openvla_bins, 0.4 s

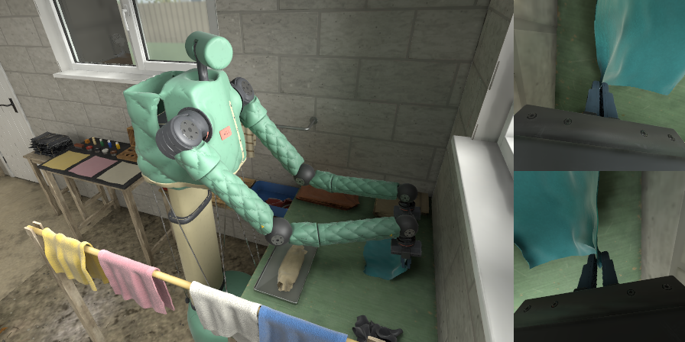R 628 395 1323, 22 86 46, 90 0 -44, 10. L 717 277 1502, 22 86 46, -90 0 44, 3. Base. Camera 1974, -6 -85 -53

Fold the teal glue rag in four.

114 119 129 129 126 130 18 114 119 129 129 126 132 10 128 128 128
